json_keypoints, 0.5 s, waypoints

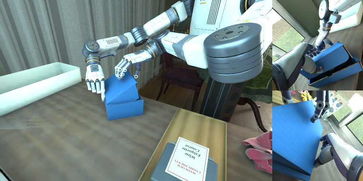R 616 -3 780, -5 13 -99, 0 99 13, 69, tips 14 -11 123, 15 104 124, 6 44 74, -10 40 66, -21 39 59. L 507 21 863, 32 0 -95, -95 -1 -32, 51, tips 15 -14 124, 21 -79 125, 4 -79 125, -13 -79 122, -28 -81 109. Camera 632 576 1099, -26 -84 -47, -96 29 2
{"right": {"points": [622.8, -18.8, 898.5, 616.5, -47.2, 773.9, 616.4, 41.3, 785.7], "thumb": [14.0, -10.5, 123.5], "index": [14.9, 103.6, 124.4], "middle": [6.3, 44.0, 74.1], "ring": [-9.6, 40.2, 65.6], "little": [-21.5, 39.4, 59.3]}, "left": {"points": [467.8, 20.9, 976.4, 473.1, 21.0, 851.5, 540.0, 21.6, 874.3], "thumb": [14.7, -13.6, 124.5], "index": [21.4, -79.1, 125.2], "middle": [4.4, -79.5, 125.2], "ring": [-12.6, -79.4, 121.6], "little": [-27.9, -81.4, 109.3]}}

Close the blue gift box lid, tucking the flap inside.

{"right": {"points": [622.6, -18.7, 897.6, 616.3, -46.9, 772.9, 616.2, 41.4, 784.7], "thumb": [16.1, -10.5, 123.5], "index": [15.3, 103.7, 124.6], "middle": [6.3, 43.5, 74.5], "ring": [-9.6, 40.2, 65.4], "little": [-21.3, 39.4, 59.1]}, "left": {"points": [452.6, 20.3, 947.7, 471.1, 20.9, 826.1, 521.2, 21.2, 845.6], "thumb": [15.8, -19.5, 123.5], "index": [21.3, -78.6, 125.2], "middle": [4.4, -78.9, 125.2], "ring": [-12.5, -79.0, 121.7], "little": [-27.7, -80.7, 109.3]}}
